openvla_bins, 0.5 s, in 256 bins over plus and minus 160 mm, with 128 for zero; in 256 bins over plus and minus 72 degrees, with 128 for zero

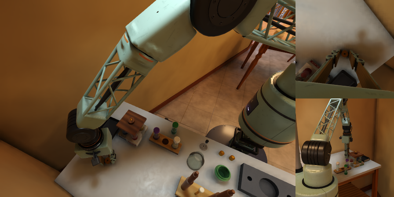R -202 303 721, 2 64 77, -99 12 -8, 40. Camera 771, -2 -64 -76

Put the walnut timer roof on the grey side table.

129 104 100 114 134 132 58
